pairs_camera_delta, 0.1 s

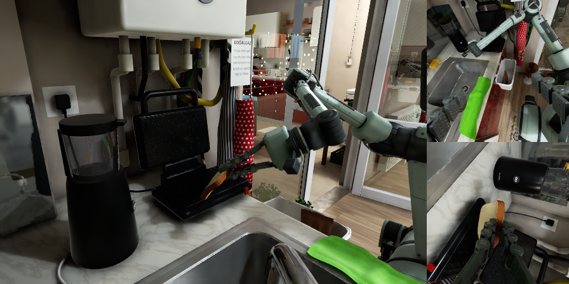R 35 68 637, -87 40 29, -46 -86 -20, 8. L 551 -146 492, -71 48 51, 44 -26 86, 116. Camera 418, 1 -95 -31

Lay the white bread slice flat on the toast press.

R: position x=-17 y=-13 z=+36 rotation rx=+0.1 ry=+2.8 rz=+1.9 grip=+1 | L: position x=+0 y=+0 z=+0
